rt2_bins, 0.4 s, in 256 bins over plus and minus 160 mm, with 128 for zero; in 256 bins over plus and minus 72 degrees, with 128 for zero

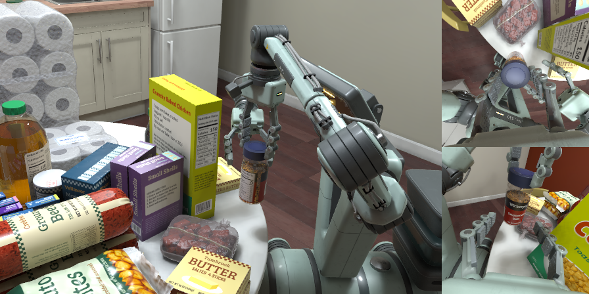R 353 31 175, -1 93 -36, 100 0 -1, 86. L 350 107 254, 0 0 -100, 70 -72 0, 60. Camera 485 997 700, -5 -89 -45, -100 3 6

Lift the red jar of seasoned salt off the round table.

0 128 132 128 128 128 128 66 130 135 128 128 128 117 141
